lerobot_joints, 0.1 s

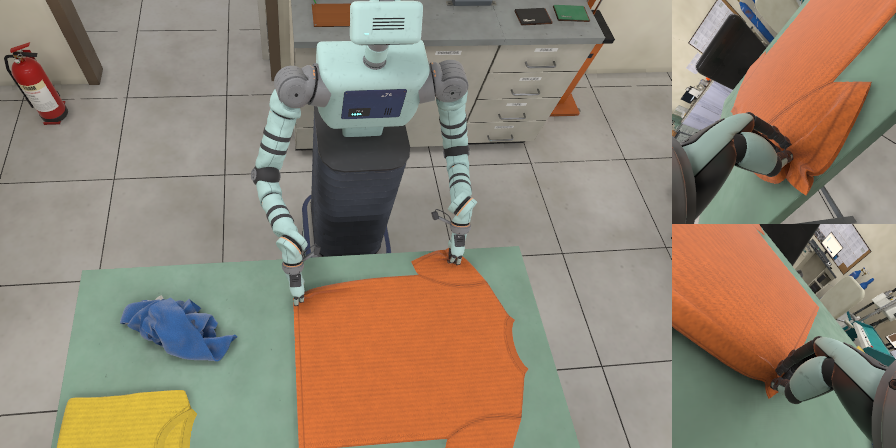R joints 26 23 -11 87 39 -80 40, 552 -260 833, 0 0 -100, 100 0 0, 0, tips 14 35 103, 18 47 105, 4 48 105. L joints 9 19 -6 109 37 -89 40, 456 254 833, 0 0 -100, -100 1 0, 0, tips 12 -42 100, 18 -48 105, 1 -45 104. Torso joints 300. Base. Camera 1106 -287 2289, -48 10 -87, 10 99 6
{"right_j1.pos": 25.7, "right_j2.pos": 23.2, "right_j3.pos": -10.8, "right_j4.pos": 87.0, "right_j5.pos": 39.1, "right_j6.pos": -80.0, "right_j7.pos": 40.3, "right_grip.pos": 0, "right_thumb_x.pos": 13.8, "right_thumb_y.pos": 34.8, "right_thumb_z.pos": 102.5, "right_index_x.pos": 18.4, "right_index_y.pos": 47.4, "right_index_z.pos": 104.5, "right_middle_x.pos": 4.0, "right_middle_y.pos": 47.8, "right_middle_z.pos": 104.5, "left_j1.pos": 8.8, "left_j2.pos": 18.6, "left_j3.pos": -6.3, "left_j4.pos": 109.5, "left_j5.pos": 37.2, "left_j6.pos": -88.8, "left_j7.pos": 40.4, "left_grip.pos": 0, "left_thumb_x.pos": 12.5, "left_thumb_y.pos": -41.8, "left_thumb_z.pos": 100.5, "left_index_x.pos": 18.2, "left_index_y.pos": -48.1, "left_index_z.pos": 104.9, "left_middle_x.pos": 1.5, "left_middle_y.pos": -44.8, "left_middle_z.pos": 103.6, "t1.pos": 299.7, "forward.pos": 0.0, "left.pos": 0.0, "turn_left.pos": 0.0}

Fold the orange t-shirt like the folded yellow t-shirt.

{"right_j1.pos": 25.6, "right_j2.pos": 23.3, "right_j3.pos": -10.4, "right_j4.pos": 88.3, "right_j5.pos": 39.9, "right_j6.pos": -81.6, "right_j7.pos": 40.9, "right_grip.pos": 0, "right_thumb_x.pos": 17.8, "right_thumb_y.pos": 66.7, "right_thumb_z.pos": 82.5, "right_index_x.pos": 15.7, "right_index_y.pos": 24.6, "right_index_z.pos": 92.2, "right_middle_x.pos": 4.2, "right_middle_y.pos": 36.4, "right_middle_z.pos": 99.1, "left_j1.pos": 8.8, "left_j2.pos": 18.4, "left_j3.pos": -5.9, "left_j4.pos": 110.8, "left_j5.pos": 38.0, "left_j6.pos": -90.7, "left_j7.pos": 41.0, "left_grip.pos": 0, "left_thumb_x.pos": 17.8, "left_thumb_y.pos": -67.3, "left_thumb_z.pos": 83.4, "left_index_x.pos": 16.2, "left_index_y.pos": -23.2, "left_index_z.pos": 91.9, "left_middle_x.pos": 3.8, "left_middle_y.pos": -35.5, "left_middle_z.pos": 98.7, "t1.pos": 299.5, "forward.pos": 0.0, "left.pos": 0.1, "turn_left.pos": 0.0}
